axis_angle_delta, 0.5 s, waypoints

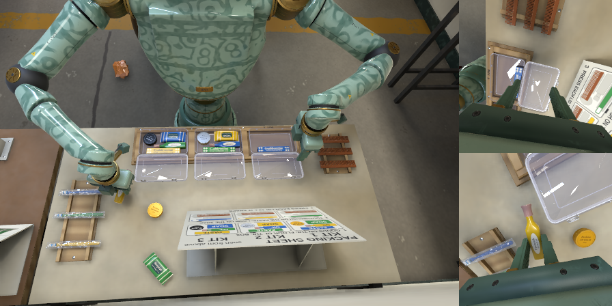R 475 -265 42, 0 0 -100, 21 98 0, 24. L 390 288 133, 0 -1 -100, 100 0 0, 60. Base. Camera 775 4 883, -44 8 -89, 6 100 6

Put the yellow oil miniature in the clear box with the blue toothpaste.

right position: -2.1 9.4 5.5; rotation: -0.01 0.00 1.00 21.7; gripper: 1.3
left position: 0.0 0.1 0.0
